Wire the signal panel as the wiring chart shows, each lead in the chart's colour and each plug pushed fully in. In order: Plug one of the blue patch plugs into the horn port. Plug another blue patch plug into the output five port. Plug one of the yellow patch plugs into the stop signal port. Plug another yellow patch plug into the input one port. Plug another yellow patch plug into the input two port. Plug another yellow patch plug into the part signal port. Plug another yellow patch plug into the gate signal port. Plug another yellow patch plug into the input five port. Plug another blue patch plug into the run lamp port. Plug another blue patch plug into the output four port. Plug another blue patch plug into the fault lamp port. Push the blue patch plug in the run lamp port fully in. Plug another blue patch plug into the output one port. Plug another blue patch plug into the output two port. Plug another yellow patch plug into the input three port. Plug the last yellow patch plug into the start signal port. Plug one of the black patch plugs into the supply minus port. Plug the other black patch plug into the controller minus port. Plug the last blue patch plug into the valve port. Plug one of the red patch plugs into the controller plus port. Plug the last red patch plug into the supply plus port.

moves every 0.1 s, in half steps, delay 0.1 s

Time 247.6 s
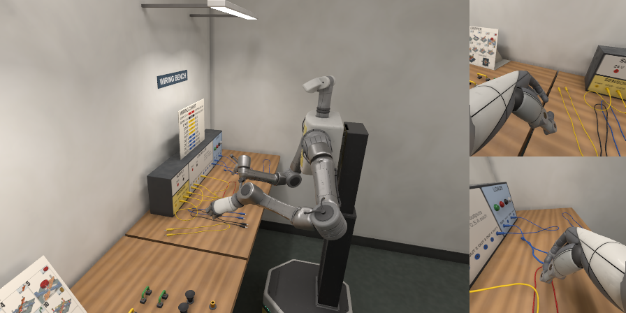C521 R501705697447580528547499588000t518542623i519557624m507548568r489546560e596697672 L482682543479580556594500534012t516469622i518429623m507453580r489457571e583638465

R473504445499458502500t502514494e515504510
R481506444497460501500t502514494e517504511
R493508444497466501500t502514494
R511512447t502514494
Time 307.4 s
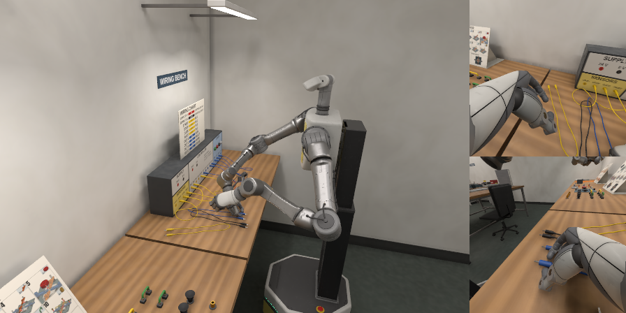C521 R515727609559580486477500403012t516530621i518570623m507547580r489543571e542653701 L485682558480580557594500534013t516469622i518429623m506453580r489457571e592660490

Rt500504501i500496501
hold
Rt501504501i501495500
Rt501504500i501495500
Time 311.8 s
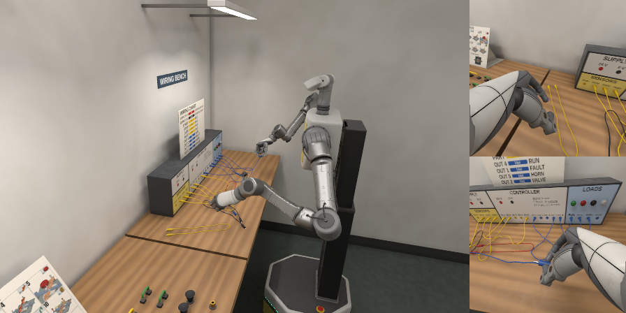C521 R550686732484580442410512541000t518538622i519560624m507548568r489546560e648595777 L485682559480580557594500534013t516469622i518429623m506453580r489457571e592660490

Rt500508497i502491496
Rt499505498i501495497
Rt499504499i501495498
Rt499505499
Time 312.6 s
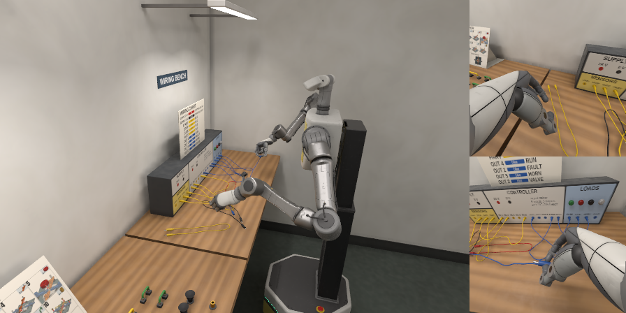C521 R549686731484580442410512542000t518538622i520561624m507548569r489546561e648596777 L485682559480580557594500534013t516469622i518429623m506453580r489457571e592660490

Rt499505498
Rt499505498
R510506531501512498500t499505499
R520518578501526498500t499505499
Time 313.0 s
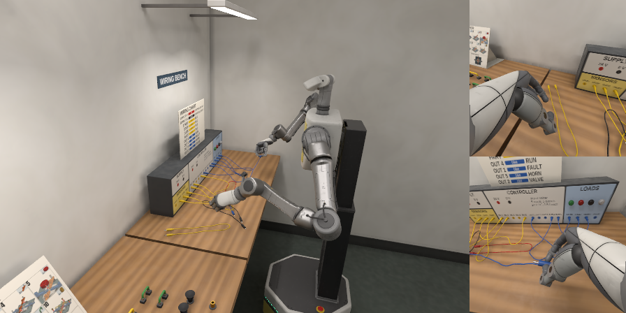C521 R550687734482580443412513545000t518538622i520561624m507548569r489546561e649595777 L485682559480580557594500534013t516469622i518429623m506453580r489457571e592660490

R527524606499534497500t499505499
R528526613499538497500t499506498i501494497r500500499e557524485
R528526615501538498500t501508497i501493496m500500499e551530485
R528528613501538498500t500507498i500494497e537524488
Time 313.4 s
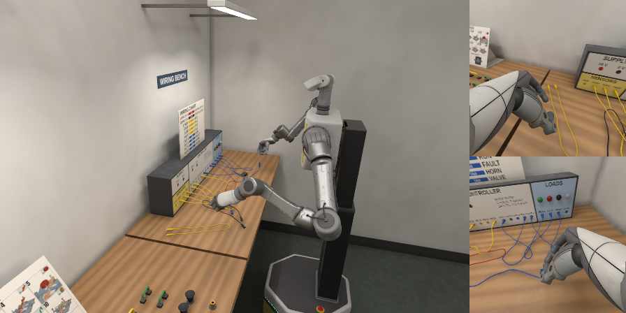C521 R556693762468580450430515569000t519543621i520555622m507548568r489546560e661599773 L485682559480580557594500534013t516469622i518429623m506453580r489457571e592660490

R526526612500538500500t499498501i499502502m499499512r500497511e528528489
R526526612498540499500t500501502i500500502e527528491
R520526612499540497500t500502501
R509528612501538498500t500504500
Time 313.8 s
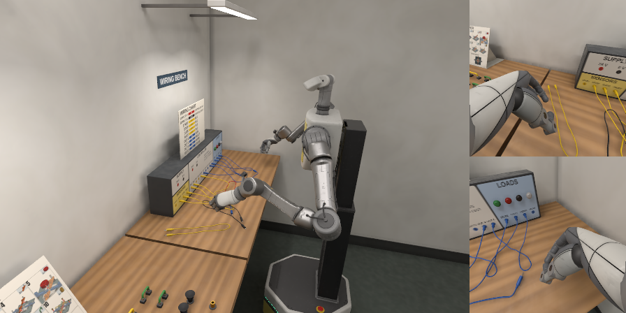C521 R560699784457580458450517585000t518543622i520557624m507547580r489543571e665605772 L485682559480580557594500534013t516469622i518429623m506453580r489457571e592660490

R476524598501538498500t500503499i500497499
R436520574501540498500t500507497i501492496m500500497r500501497
R403514549501540498500t501511495i502488493r500500497
R388508526501540498500t501512495i502488493m500500496r500500497
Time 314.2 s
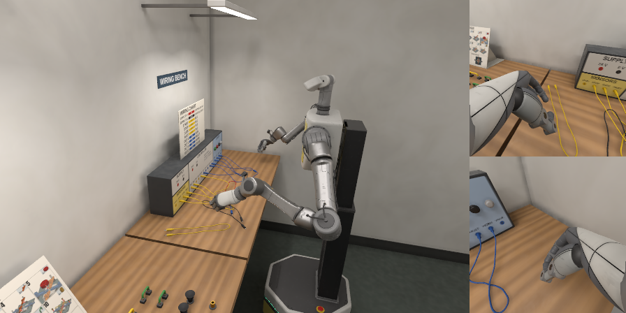C521 R544704804446579472479519596000t519544622i520555623m507547577r489544569e653613776 L485682559480580557594500534013t516469622i518429623m506453580r489457571e592660490

R382504513499540497500t501511496m500500497r500500497
R379504508499538497500t501511496m500500497r500500497e396578504
R379506508501538498500t501511496i497491495m500500497r500500497e389580495
R378504508501538498500t501511496m500500497r500501497e378582484
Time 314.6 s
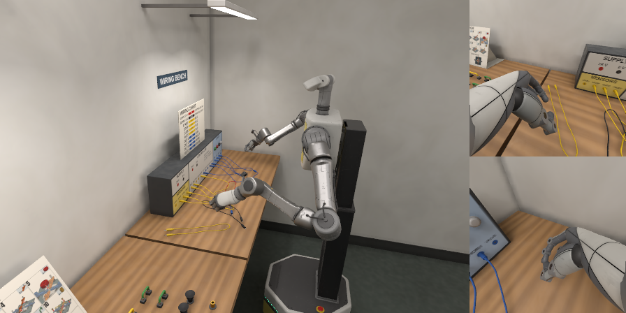C521 R522706807441579485504521598000t519545622i527553623m507547574r489544566e632629777 L485682559480580557594500534013t516469622i518429623m506453580r489457571e592660490

R377510510498538499500t501511495i495492495m500500497r500501497e367580474
R379516510500538500500t501509496i494494496m500500497r500501497e356572461
R392520509501528498500t501509496i495493495m500501497r500501498
R414520508t501511495i498489493
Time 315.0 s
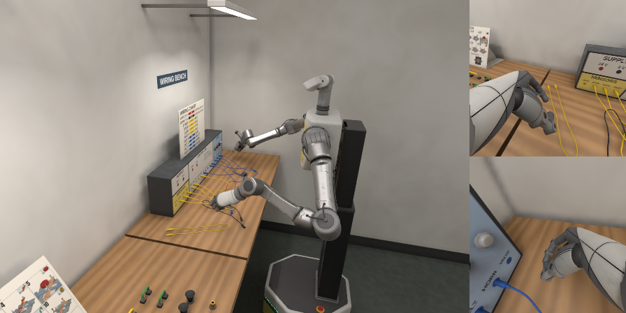C521 R494711812440580499530524592000t519545622i521556624m507548569r489545562e605644769 L484682559480580557594500534013t516469622i518429623m506453580r489457571e592660490

R440518507t501511495i501488493m500501498r500501499
R462514505504500501500t501511495r500501499
R476506502t501511496r500501499
R485502499t501511495
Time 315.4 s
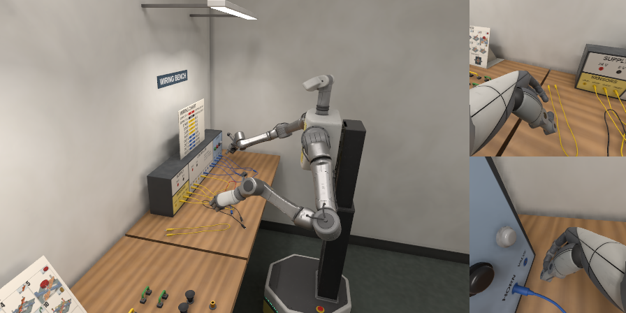C521 R487714813440580500530523593000t519545622i521555624m507549568r489546561e593648764 L485682559480580557594500534013t516469622i518429623m506453580r489457571e592660490

Rt501511495
Rt501511495
Rt501511495
R500496500t501511495
Rt501511495
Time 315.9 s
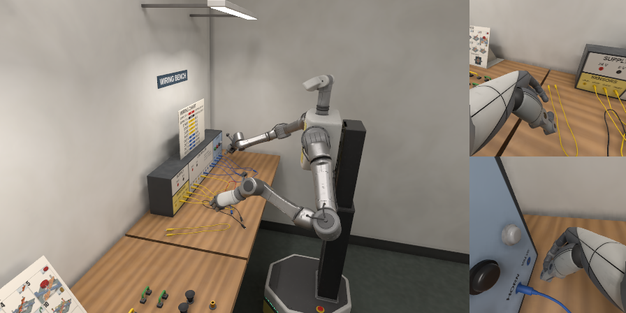C521 R486715813440580500530522593000t519545622i520555624m507549568r489547560e592648763 L485682558480580557594500534013t516469622i518429623m506453580r489457571e592660490

Rt501511496
Rt501512496
Rt501512496e496510492
R501498498t501512495e497528480
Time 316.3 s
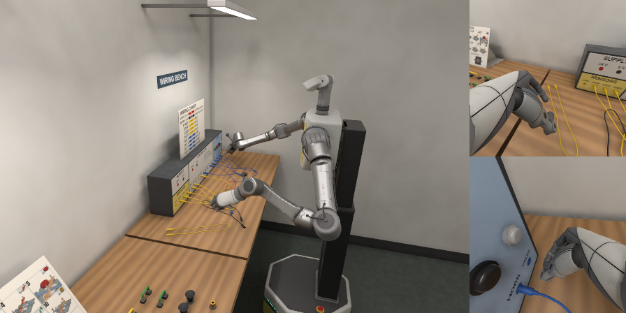C521 R486714813440580500530522593000t519545622i520555624m507549568r489547560e592649763 L485682559480580557594500534013t516469622i518429623m506453580r489457571e592660490

Rt501512495e494544470
Rt501512495e494548466
Rt501512495e491546462
R503498499t501512495e486544458
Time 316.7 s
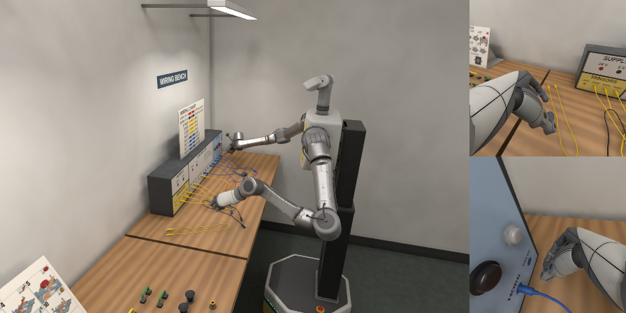C521 R486714813440580500530523593000t519545622i520555624m507549568r489547560e591659756 L485682559480580557594500534013t516469622i518429623m506453580r489457571e592660490

Rt501512495e482540457
Rt501512495e478536456
Rt501512495e478528462
Rt501512495
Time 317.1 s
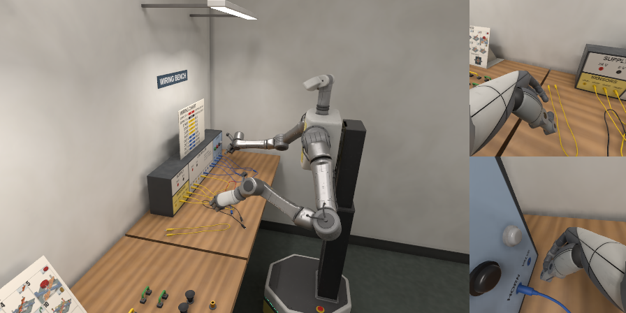C521 R486714813440580500530523593000t519545622i520555624m507549568r489547560e588666748 L485682558480580557594500534013t516469622i518429623m506453580r489457571e592660490

Rt501511495
Rt501512495
Rt501512495
R503498499t501511495
R512488496t501509496i502491494m500500501r500500501
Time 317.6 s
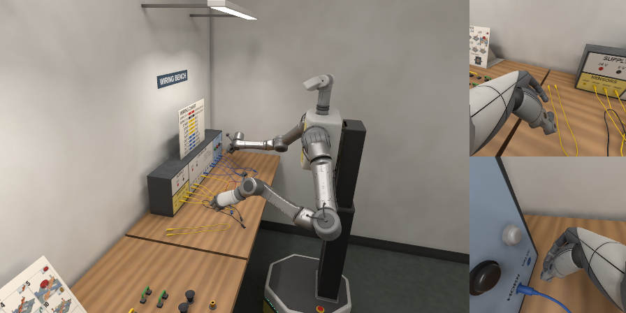C521 R486715813440580500530522593000t519545622i520555624m507549568r489547560e588667747 L485682559480580557594500534013t516469622i518429623m506453580r489457571e592660490

R526472493t500500499i500501498m500499505r500498504
R547456488500502500500t498489500i497511500m500498508r500497507
R566444482500506500500t498486501i495515501m500500507r500499506
R581448466503512499500i497512501m500500507r500499506
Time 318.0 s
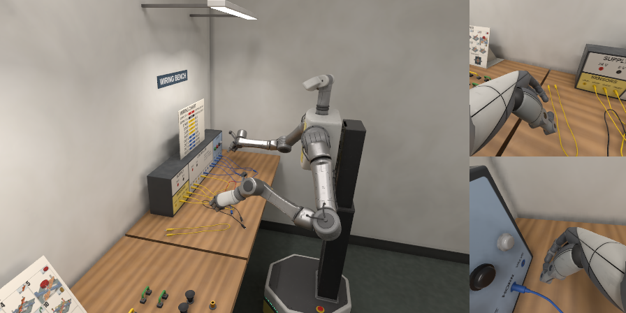C521 R496706810440580502532522592003t517536622i519565624m507547575r489544567e599670750 L485682559480580557594500534013t516469622i518429623m506453580r489457571e592660490

R587460445507518498500m500500505r500499505
R584476425507522498500m500500502r500499503e563540474
R577490409508524496500m500500501e552542464
R571500401506524496500e536544454
